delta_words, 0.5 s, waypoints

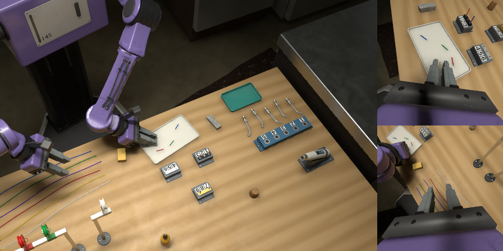R -306 1056 490, 57 82 2, 4 0 -100, 30. L -64 1176 653, 74 67 4, 5 0 -100, 13. Camera 1199, 4 86 52, 100 -5 0

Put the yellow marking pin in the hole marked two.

R away 1 tipaway 0 L right 1 down 2 tipaway 0 close 13
